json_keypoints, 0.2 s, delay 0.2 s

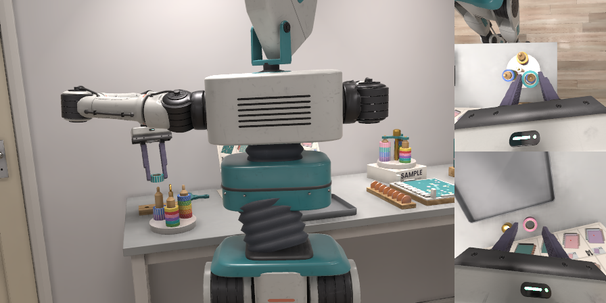R 536 -43 60, 0 0 -100, 12 99 0, 66. L 309 382 170, -32 -13 -94, -40 92 1, 43. Base. Camera -1095 26 509, 98 8 -19, 7 -100 -5
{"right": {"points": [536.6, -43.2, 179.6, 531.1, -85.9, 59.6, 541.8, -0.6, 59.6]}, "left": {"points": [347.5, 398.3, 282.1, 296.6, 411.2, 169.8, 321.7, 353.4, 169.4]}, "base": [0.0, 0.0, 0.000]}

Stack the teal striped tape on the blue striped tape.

{"right": {"points": [536.9, -43.1, 179.5, 531.4, -85.8, 59.6, 542.1, -0.5, 59.5]}, "left": {"points": [347.6, 397.9, 277.4, 299.6, 404.9, 164.8, 319.4, 359.2, 164.6]}}
